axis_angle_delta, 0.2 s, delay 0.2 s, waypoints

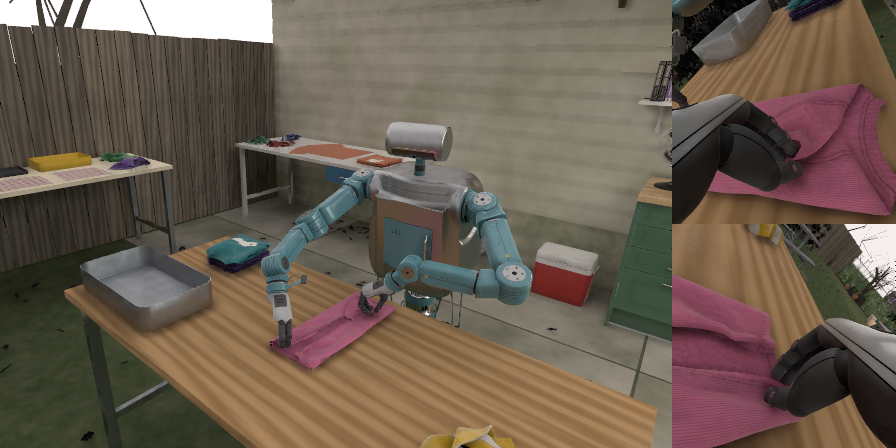R 698 -53 826, 7 8 -99, 63 77 10, 13, tips 15 33 124, 21 61 125, 4 61 125. L 393 39 834, -21 -14 -97, -55 83 0, 8, tips 15 -36 124, 21 -59 125, 4 -60 125. Base. Camera 1425 732 1576, -72 -60 -34, -65 76 2

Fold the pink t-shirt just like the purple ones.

right position: -0.1 1.5 0.1; gripper: 2.5; thumb: 0.0 -0.6 0.0; index: 0.0 0.5 0.0; middle: 0.0 0.6 0.0
left position: 0.4 0.8 2.2; gripper: 2.6; thumb: 0.0 0.9 0.0; index: 0.0 -0.8 0.0; middle: 0.0 -0.7 0.0
